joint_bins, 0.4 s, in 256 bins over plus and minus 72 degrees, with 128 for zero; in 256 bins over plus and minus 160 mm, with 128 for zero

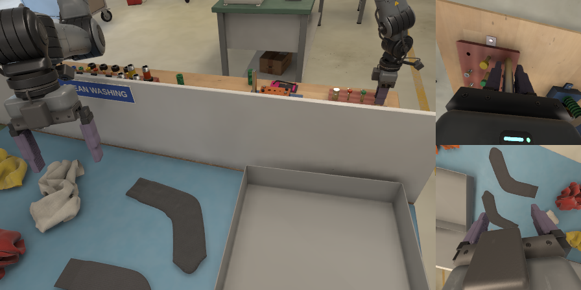R joints 25 -2 -1 92 -6 -103 7, 598 -221 386, 24 0 -97, 0 -100 0, 94. L joints 27 67 -102 48 -17 19 -30, 187 695 76, 0 1 -100, 88 -48 0, 30. Torso joints 787. Base. Camera 1017 15 727, -75 6 -66, 16 98 -9

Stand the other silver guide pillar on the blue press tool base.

128 128 128 128 128 128 128 255 128 128 128 128 128 128 128 1 128 128 128 128
